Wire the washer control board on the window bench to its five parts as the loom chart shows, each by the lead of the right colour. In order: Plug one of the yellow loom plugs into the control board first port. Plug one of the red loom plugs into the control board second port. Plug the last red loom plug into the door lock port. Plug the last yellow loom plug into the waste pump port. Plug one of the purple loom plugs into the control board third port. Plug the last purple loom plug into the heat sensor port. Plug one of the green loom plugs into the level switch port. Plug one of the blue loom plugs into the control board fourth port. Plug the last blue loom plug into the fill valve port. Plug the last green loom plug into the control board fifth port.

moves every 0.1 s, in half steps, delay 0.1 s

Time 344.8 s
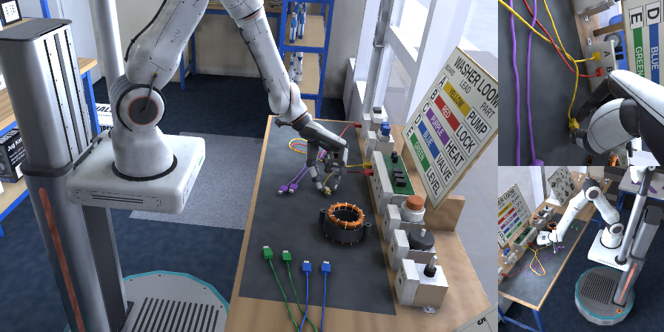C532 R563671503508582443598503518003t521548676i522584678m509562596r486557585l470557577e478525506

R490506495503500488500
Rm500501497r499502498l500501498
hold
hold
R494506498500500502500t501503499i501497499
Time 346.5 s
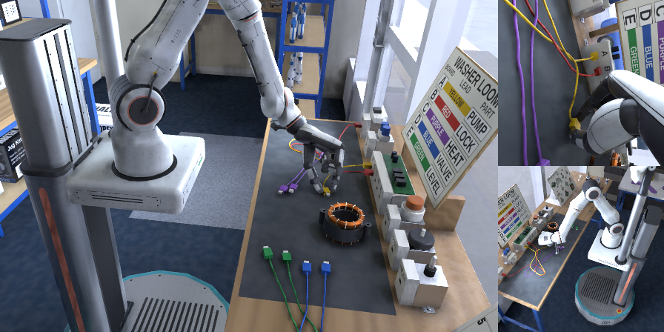C532 R562672502510584447598500518005t521547676i522585678m510562593r486558583l469558575e478525505

R498498494516500505500t500503499i500497499
R496498494516500505500t501505499i501496499m499500512r500499510l501497509
R496498496t501513496i502487496m499500509r500499507l501497507
R496498498t502522493i504477492m500501502r500501501l501499502
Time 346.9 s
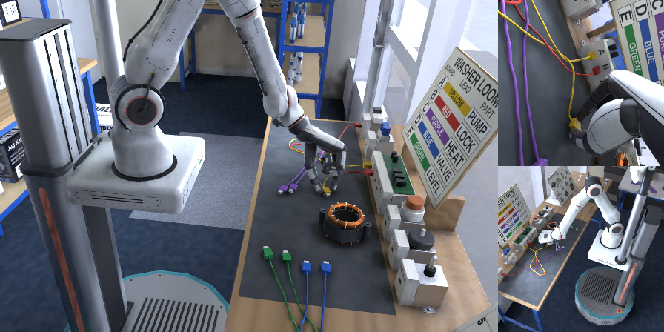C532 R562671502508588454598500518004t521548676i522585678m509561602r486557590l469556582e476523501

Rt502524492i504474490m500500495r500500496l501501496
Rt502521493i504478492r500501496
Rt501514496i502486495m500500496r500501496l501501497
Rt501510497i502490497m500500496r500501496l501501497
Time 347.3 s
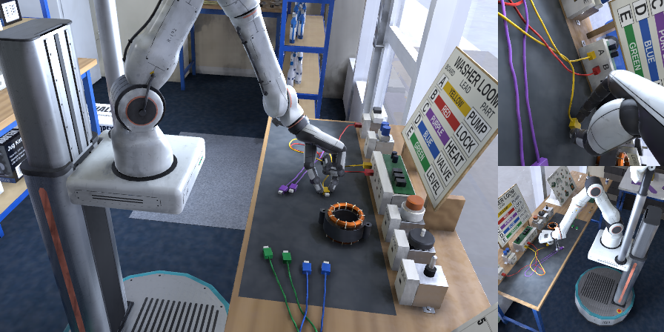C532 R562671502508588454598501518003t521548676i523584678m509562597r486558585l470557578e476523501

R500494498m500500496r500501496l500501497
R500490498m500500496r500501496l500501497
R498484498m500500496l500501497
R498482498m500501497r499502498l500501498
